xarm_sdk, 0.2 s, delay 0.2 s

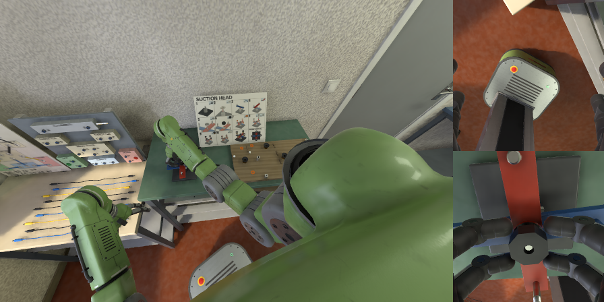R 587 -104 77, -1 0 -100, -51 -86 0, 25, tips 18 -20 130, 18 21 131, -18 21 130, -18 -21 130. L 435 191 70, 0 0 -100, 48 -88 0, 126, tips 18 74 147, 18 -74 147, -18 -74 147, -18 74 147. Base. Head -35 52. Camera 95 -43 736, 51 -36 -79, -57 -82 0
right.set_servo_cartesian([586.9, -104.2, 77.3, 179.7, 0.2, -30.7])
right.set_gripper_position(166)
right.move_thumb(18.2, -20.0, 130.4)
right.move_index(18.4, 20.6, 130.6)
right.move_middle(-18.4, 20.6, 130.4)
right.move_ring(-18.4, -20.8, 130.3)
left.set_servo_cartesian([435.3, 190.7, 69.7, -180.0, 0.1, 28.7])
left.set_gripper_position(850)
left.move_thumb(18.4, 74.0, 146.6)
left.move_index(18.4, -74.1, 146.5)
left.move_middle(-18.4, -74.1, 146.5)
left.move_ring(-18.4, 74.1, 146.5)
base.move(0.0, 0.0, 0.0)
head.move(-34.9, 51.6)

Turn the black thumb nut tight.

right.set_servo_cartesian([587.2, -104.4, 77.4, 179.7, 0.2, -32.0])
right.set_gripper_position(103)
right.move_thumb(18.2, -16.0, 130.4)
right.move_index(18.4, 15.6, 130.6)
right.move_middle(-18.4, 15.6, 130.4)
right.move_ring(-18.4, -15.8, 130.3)
left.set_servo_cartesian([435.3, 190.8, 69.7, -180.0, 0.0, 28.7])
base.move(0.0, 0.1, 0.0)
